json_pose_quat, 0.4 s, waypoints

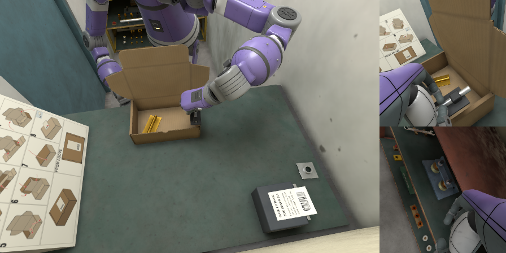R 310 -101 575, 0 -33 -94, 50 82 -28, 16, tips 17 25 106, 17 69 108, 6 44 74, -10 40 66. L 386 295 987, -25 -5 -97, -30 95 3, 0, tips 18 -36 106, 19 -54 108, 7 -45 62, -10 -43 56. Base. Camera 791 442 1557, -49 -20 -85, -34 94 -3
{"right": {"position": [0.310, -0.101, 0.575], "rotation": [0.045, 0.253, 0.953, -0.161], "gripper": 0.016, "thumb": [0.017, 0.025, 0.106], "index": [0.017, 0.069, 0.108], "middle": [0.006, 0.044, 0.074], "ring": [-0.010, 0.040, 0.066]}, "left": {"position": [0.386, 0.295, 0.987], "rotation": [0.128, 0.151, -0.980, 0.005], "gripper": 0.000, "thumb": [0.018, -0.036, 0.106], "index": [0.019, -0.054, 0.108], "middle": [0.007, -0.045, 0.062], "ring": [-0.010, -0.043, 0.056]}, "base": [0.000, 0.000, 0.000]}

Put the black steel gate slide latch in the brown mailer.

{"right": {"rotation": [0.046, 0.254, 0.953, -0.161], "thumb": [0.017, 0.026, 0.106], "index": [0.016, 0.069, 0.108]}, "left": {"position": [0.410, 0.190, 0.971], "rotation": [0.127, 0.127, -0.984, 0.013], "gripper": 0.001, "thumb": [0.020, -0.049, 0.099], "index": [0.022, -0.040, 0.098], "middle": [0.007, -0.045, 0.063]}}
